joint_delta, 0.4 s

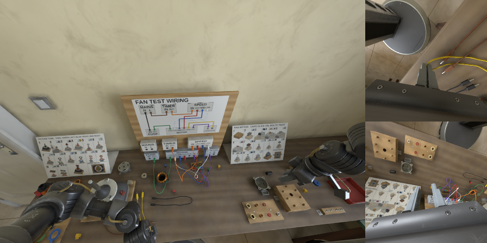R joints 68 89 -71 138 -77 -6 109, 325 -447 353, 17 10 -98, -48 88 1, 28. L joints 42 26 -115 111 -43 -56 90, 212 136 32, 6 -12 -99, 91 41 0, 2. Torso joints 921. Base. Camera 133 -5 864, 74 -6 -67, -7 -100 0

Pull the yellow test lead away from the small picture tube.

R500499500501499500502500 L497507495502530495476498 B500500500
